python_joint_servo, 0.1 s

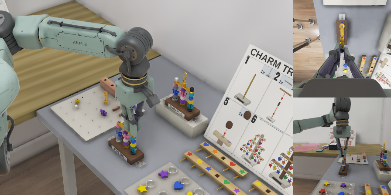R joints -45 100 78 122 -104 -95 -153, 605 -116 120, 0 0 -100, 96 -27 0, 9. Torso joints 621. Base. Camera -168 -657 935, 67 43 -61, 56 -83 2
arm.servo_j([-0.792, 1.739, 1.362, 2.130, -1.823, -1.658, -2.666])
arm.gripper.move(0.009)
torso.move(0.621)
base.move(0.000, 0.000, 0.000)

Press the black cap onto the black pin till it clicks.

arm.servo_j([-0.792, 1.733, 1.371, 2.131, -1.813, -1.654, -2.664])
arm.gripper.move(0.000)
